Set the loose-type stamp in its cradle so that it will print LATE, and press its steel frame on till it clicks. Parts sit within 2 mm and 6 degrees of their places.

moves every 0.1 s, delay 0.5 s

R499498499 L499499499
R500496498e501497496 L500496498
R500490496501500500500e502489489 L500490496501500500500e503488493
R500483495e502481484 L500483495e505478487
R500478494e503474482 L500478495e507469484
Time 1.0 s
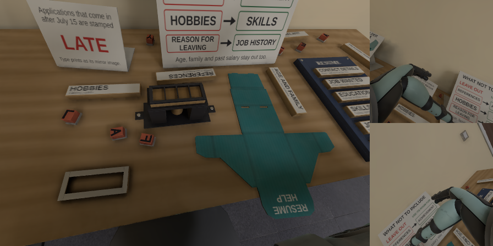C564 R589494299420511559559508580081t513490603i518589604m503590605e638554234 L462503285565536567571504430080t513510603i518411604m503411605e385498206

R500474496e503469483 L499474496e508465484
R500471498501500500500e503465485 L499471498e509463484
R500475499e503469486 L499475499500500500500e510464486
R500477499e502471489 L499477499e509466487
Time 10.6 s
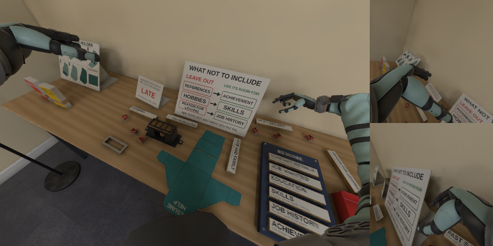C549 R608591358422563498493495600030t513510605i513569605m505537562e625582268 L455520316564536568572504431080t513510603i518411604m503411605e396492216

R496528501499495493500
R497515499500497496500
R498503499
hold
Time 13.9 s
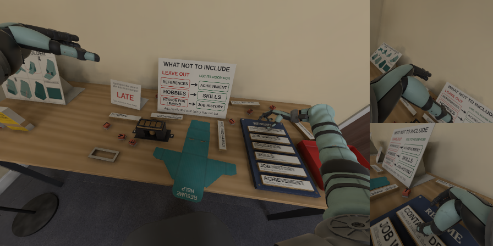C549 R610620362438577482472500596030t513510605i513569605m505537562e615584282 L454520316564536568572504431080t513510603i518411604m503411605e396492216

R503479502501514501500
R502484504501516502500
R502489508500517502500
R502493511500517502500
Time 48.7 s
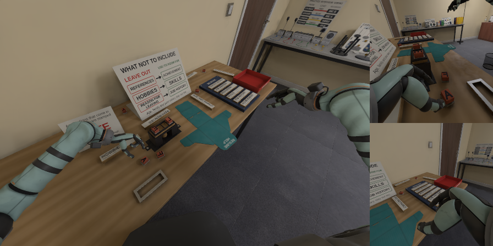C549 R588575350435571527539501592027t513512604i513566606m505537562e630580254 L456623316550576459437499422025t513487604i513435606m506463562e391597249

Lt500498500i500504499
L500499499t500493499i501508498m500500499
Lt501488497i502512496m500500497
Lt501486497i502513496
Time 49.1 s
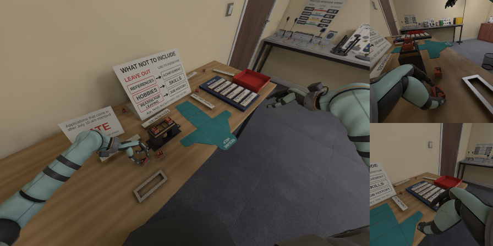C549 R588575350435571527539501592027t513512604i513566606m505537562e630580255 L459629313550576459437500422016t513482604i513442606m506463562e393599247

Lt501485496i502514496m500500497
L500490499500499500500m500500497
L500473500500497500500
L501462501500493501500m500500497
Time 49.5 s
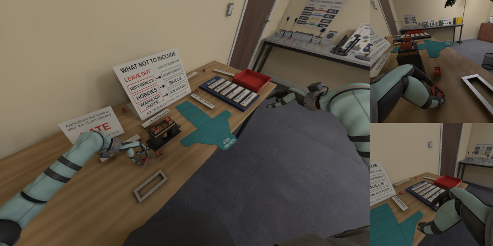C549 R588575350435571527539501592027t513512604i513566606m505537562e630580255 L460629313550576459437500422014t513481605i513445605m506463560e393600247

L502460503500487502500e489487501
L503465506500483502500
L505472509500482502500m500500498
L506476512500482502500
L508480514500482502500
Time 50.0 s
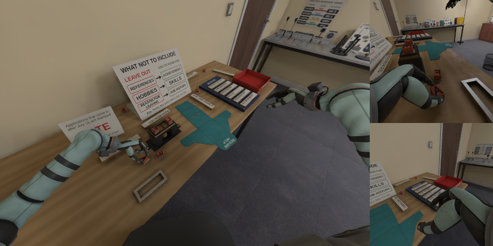C549 R588575350435571527539501592027t513512604i513566606m505537562e630580254 L460622313551576461440500420013t513480604i513444606m506463557e389595247

L509483515500482502500m500499498
L509484516500482502500
L510484517500482502500
L511485518500482502500
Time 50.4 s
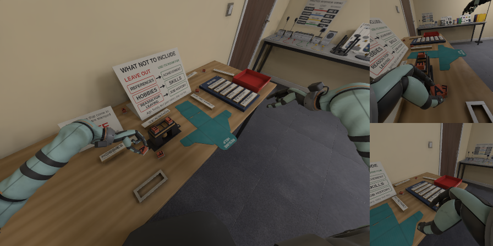C549 R588575350435571527539501592027t513512604i513566606m505537562e630580255 L462608318557578475462497407013t513480604i513444606m506463554e386590249

L511486518499482502500
L511486518499482501500
L511487519499481501500e521497524
L510488518499481502500
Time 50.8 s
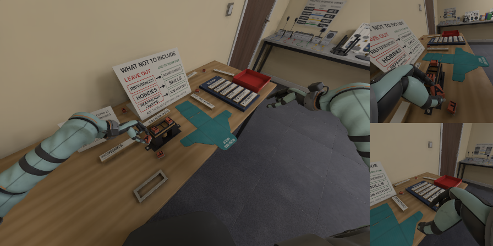C549 R588575350435571527539501592027t513512604i513566606m505537562e630580255 L466601325559580490489496401014t513480604i513444606m506462552e389587257

L510490516499482502500
L509492516499482502500
L509494515499482502500
L508497513499482501500
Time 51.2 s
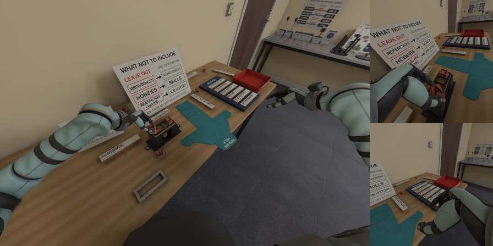C549 R588575350435571527539501592027t513512604i513566606m505537562e630579254 L471595335558582505516494401014t513480604i513444606m506462552e396585267

L507501510499482501500
L506506508498482501500
L504512505498484501500
L503520503499488501500
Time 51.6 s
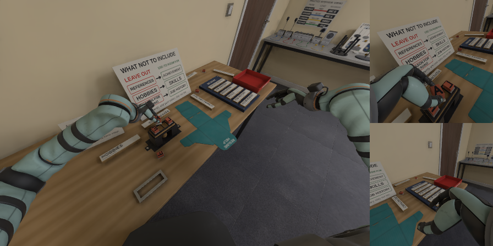C549 R588575350435571527539501592027t513512604i513566606m505537562e629580254 L475592343552583518543492410014t513480604i513444606m506462552e406582277

L501517501500493500500
L499507499500497500500
hold
hold
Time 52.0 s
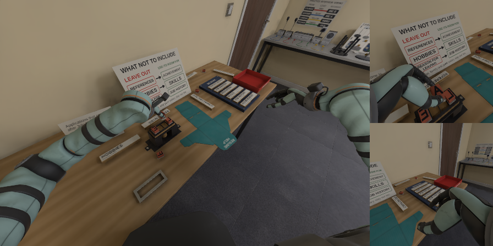C549 R588575350435571527539501592027t513512604i513566606m505537562e629580254 L478594348545585528565491425014t513480604i513444606m506462552e415582282

L500499499
L500501499
L500505498501500501500
L500508497t500487497i503515495
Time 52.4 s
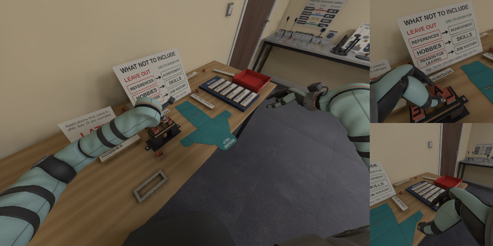C549 R588575350435571527539501592027t513512604i513566606m505537562e629580254 L479600349541585532572490431014t513480604i513444606m506462552e417585282

L499510497
L499509498
L499506499
L500504499
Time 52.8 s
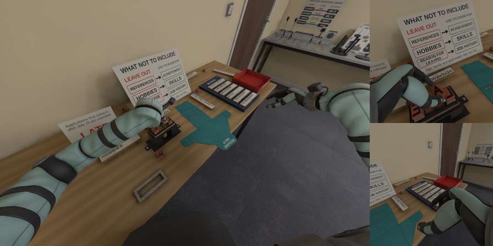C549 R588575350435571527539501592027t513512604i513566606m505537562e629580254 L479602349541585532572491431014t513480604i513444606m506462552e418586281

L499502499
L499501500
L499500501
L499500501502500500500
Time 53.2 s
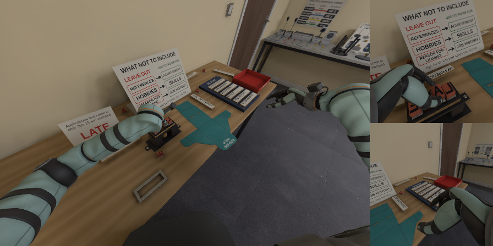C549 R588575350435571527539501592027t513512604i513566606m505537562e629580254 L479606349541586532572492431014t512480604i514445605m506462552e417588280

L499500501505500499500t502486497i500514496
L499501498508500499500
L498503496510500498500
L498503496510501498500
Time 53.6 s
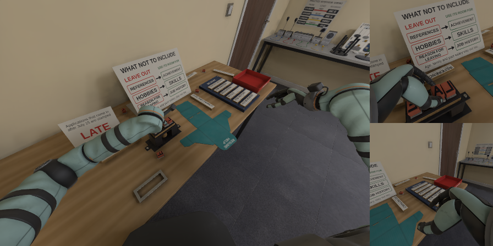C549 R588575350435571527539501592027t513512604i513566606m505537562e629580255 L479607350541585532572492431014t512480604i514445605m506462552e417588280

L499502496508501498500
L500501496505500499500
Lt502484496i502513496
hold
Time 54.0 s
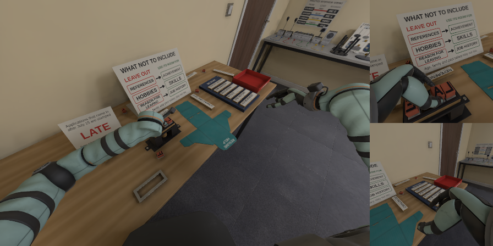C549 R588575350435571527539501592027t513512604i513566606m505537562e629580255 L479608349542581541572498431014t512481605i513446605m506462552e415590277

L500500499
Lt500486497i502514496
Lt500493498i501507498
Lt500501500i500501500
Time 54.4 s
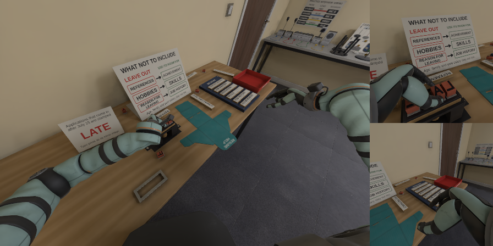C549 R588575350435571527539501592027t513512604i513566606m505537562e629580255 L479609349543577547572503430014t514480605i512445606m506462552e413592275

Li500499500
Lt500501500i500499500
Lt500502500i500498500
Lt500503500i500498500
L498493498t499508500i500490500m500501504
L496483496t499506500i500492500m500501505
L494471493t499503500m500500505
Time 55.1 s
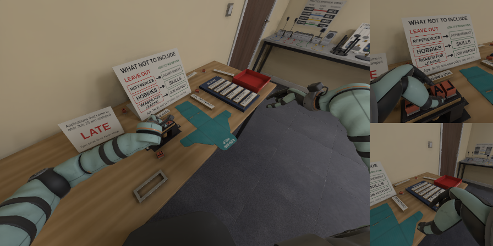C549 R588575350435571527539501592027t513512604i513566606m505537562e629580255 L479609349543577547572502430017t514482605i512443606m506462552e413592275

L491460490m499500505
L489453489m499500505
L489451489m500501504e499486509
L492462491e500487509
L496481495m500500501
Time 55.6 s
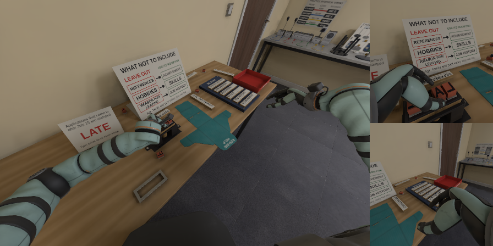C549 R588575350435571527539501592027t513512604i513566606m505537562e629580254 L478604348543577547572502430027t513488605i512434606m506463556e413591275

hold
hold
hold
B500499501
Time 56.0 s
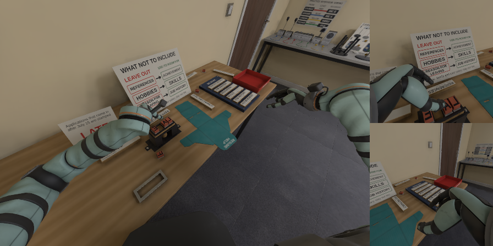C549 R588575350435571527539501592027t513512604i513566606m505537562e629580255 L474585343543577547572502430027t513488605i512434606m505464562e412587278

B502494503
B504487507
B506481511
B508474514
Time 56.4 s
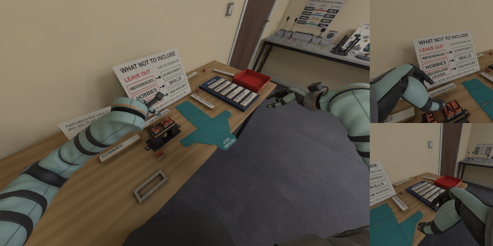C549 R588575350435571527539501592027t513512604i513566606m505537562e629580254 L473583343543577547572502430027t513488605i512434606m505463562e412586278

B511468518
B513462522
B514457524
B516452527
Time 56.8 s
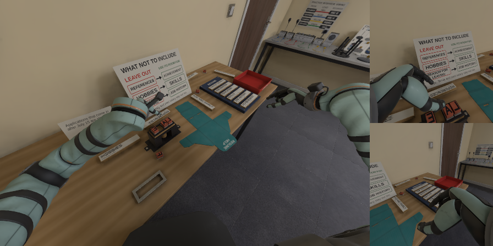C549 R588575350435571528539500592027t513512604i513566606m505537562e630580255 L474583343543577547572502430027t513488605i512434606m505463562e413586279

B518448530
B519444532
B520440534
B521437536
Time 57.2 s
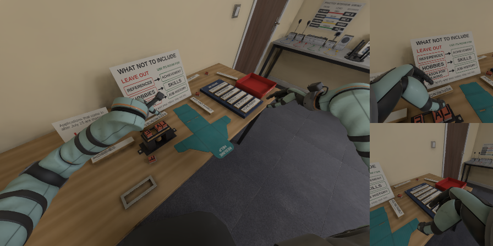C549 R588575350435571527539501592027t513512604i513566606m505537562e630580255 L473583343543577547572502430027t513488605i512434606m505463562e413586279

B522435537
B523434538
B523433538
B523432538
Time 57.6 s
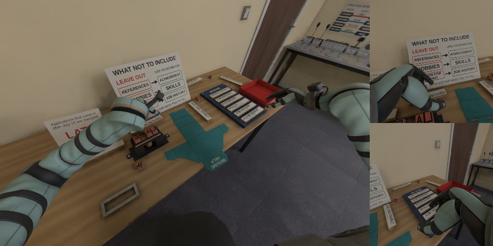C549 R588575350435571527539501592027t513512604i513566606m505537562e630580255 L473583343543577547572502430027t513488605i512434606m505463562e412586279

B524433538
B523434538
B522436537
B521438536
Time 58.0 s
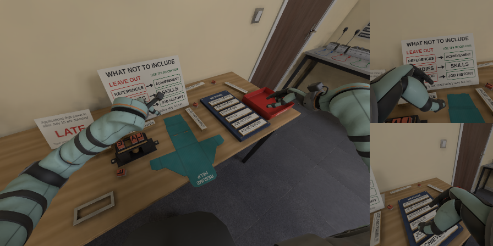C549 R588575350435571527539501592027t513512604i513566606m505537562e629580255 L473583343543577547572502430027t513488605i512434606m505463562e412586279

B520441534
B519444532
B518448529
B516453526
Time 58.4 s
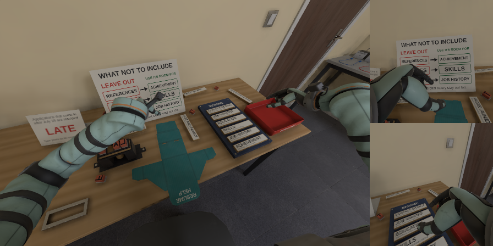C549 R587575350435571527539501592027t513512604i513566606m505537562e629580255 L473583343543577547572502430027t513488605i512434606m505463562e411586278

B514459524
B512464521
B510469517
B508475514
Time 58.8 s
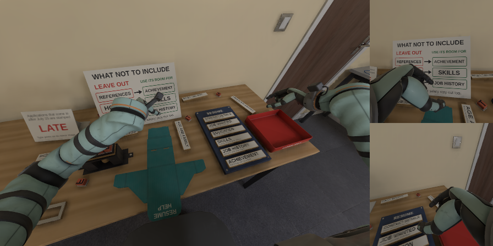C549 R587575350435571527539501592027t513512604i513566606m505537562e629579254 L473583343543577547572502430027t513488605i512434606m505463562e411586278

B505482510
B503489506
hold
hold
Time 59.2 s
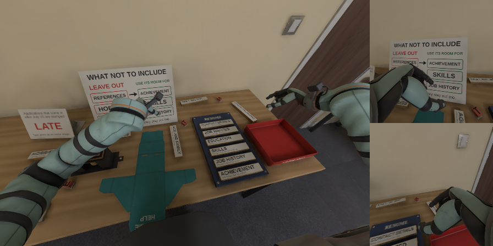C549 R587575350435571527539501592027t513512604i513566606m505537562e629579254 L473583342543577547572502430027t513488605i512434606m505463562e411586278

hold
hold
hold
hold
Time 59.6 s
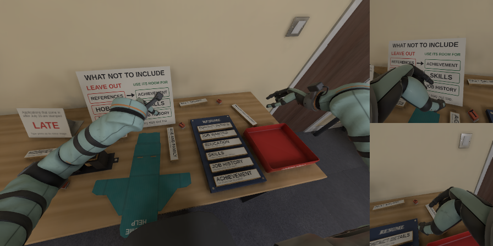C549 R587575350435571527539501592027t513512604i513566606m505537562e629579254 L473583342543577547572502430027t513488605i512434606m505463562e411586278

hold
hold
L506508504499500501500t500501500i500499500
L515518511497500501500t500502500i500498500
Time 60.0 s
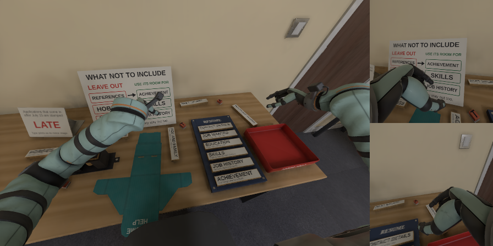C549 R588575350435571527539501592027t513512604i513566606m505537562e630580254 L473583343543577547572502430027t513488605i512434606m505463562e412586279

L522525516497500501500
L527531518498500502500
L528534518498500502500e523500508
L526536517498501501500e521499508
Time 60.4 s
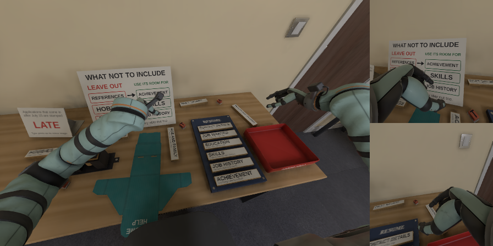C549 R588575350435571527539500592027t513512604i513566606m505537562e630580255 L475584344543577547572502430027t513488605i512433606m505463562e413586279

L522537515499500501500e521501505
L519538513499500501500e521503503
L515534509e517503502
L509527506499501500500
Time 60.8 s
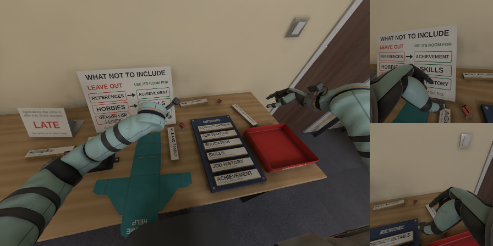C549 R588575350435571527539501592027t513512604i513566606m505537562e629580254 L486598352541581543572501430029t513490605i512432606m505463562e423587282

L504514503
L500504500
hold
hold
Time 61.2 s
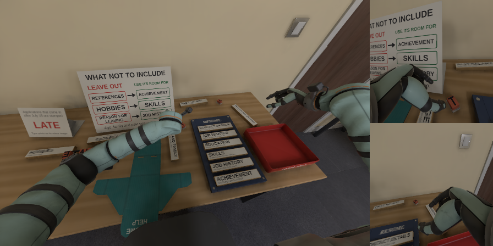C549 R588575350435571527539501592027t513512604i513566606m505537562e629580254 L495615358539582541572500430029t513490605i512432606m505463562e431588284

L505510505t500497500i500502500
L511521510t500495500i500505500
L510519509t500495500
L507513506t500495500i500506500
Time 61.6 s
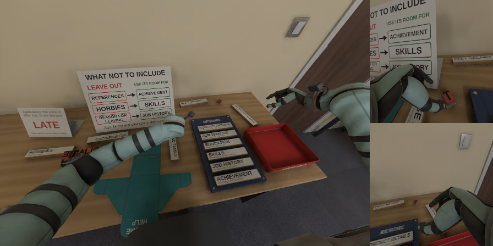C549 R588575350435571527539501592027t513512604i513566606m505537562e629579254 L496619359540583540571500430029t513490605i512432606m505463562e433589284

L504507503t500496500i500507500
L502503501t500496500i500507500
L500501500t500496500i500508500
Lt500496500i501508500
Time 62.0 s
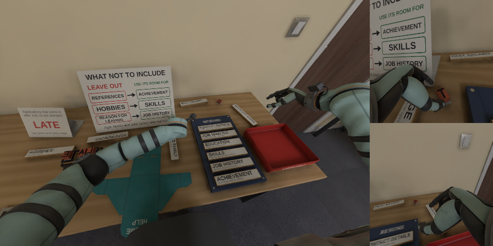C549 R588575350435571527539501592027t513512604i513566606m505537562e629579254 L499626362540583540571500430024t513486605i512435606m505463562e438589284

Lt500499500i501504499
Lt500494499i501507498m500500499
L499496499t500488497i501511496m500500497
L499483498t501485496i502514495e498493504
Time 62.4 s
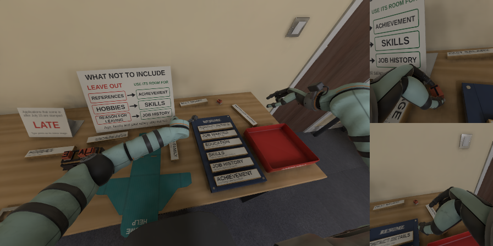C549 R588575350435571527539501592027t513512604i513566606m505537562e629579254 L501629364540583540571500430016t513482605i512443606m505463562e440589284

L499468496m500500497e494490505
L498459491499504500500t501485496i502515495m500500497e489490505
L497456487499508500500i502514496e484490504
L496458481499509500500m500500497e481491503
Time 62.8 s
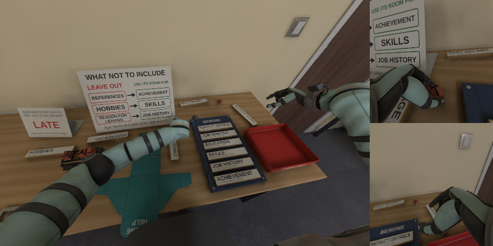C549 R588575350435571527539501592027t513512604i513566606m505537562e629579254 L500629364540583540571500430014t513481605i513445606m505463561e440589284

L495462474498510501500e481493501
L494468468497510501500e480496498
L493472463497510501500t502486497i502515495m500500498
L491476461498512501500
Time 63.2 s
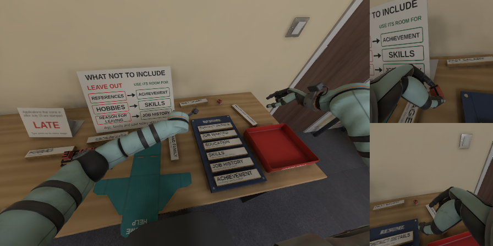C549 R588575350435571527539501592027t513512604i513566606m505537562e629580254 L500613361542583537567499426014t513481604i513446605m505463557e435585286

L490479462497513502500
L488484466497514502500m500499498
L488489474497514502500
L492494485497509501500
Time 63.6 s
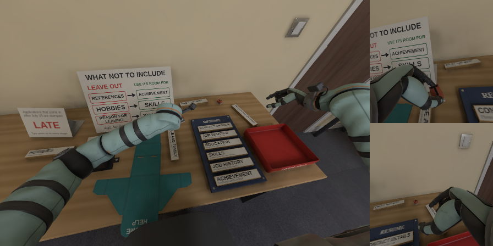C549 R588575350435571527539501592027t513512604i513566606m505537562e629580254 L498599347546584528555498417014t513480604i513445606m505463555e426584285

L497497494
hold
L500499499500501500500
hold
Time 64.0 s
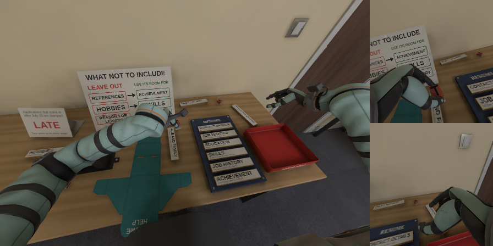C549 R588575350435571527539501592027t513512604i513566606m505537562e629580255 L494592333548586516537496407014t513481604i513446605m505462553e416583282

hold
hold
B498507507
B495520518
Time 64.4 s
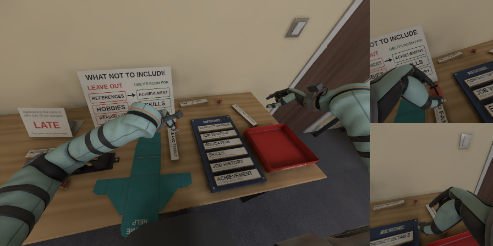C549 R588575350435571527539501592027t513512604i513566606m505537562e629580254 L493592332549586513534495406014t513481604i513446605m505462552e414583282

B492533529
B489544539
B486552547
B485556551
B485556551
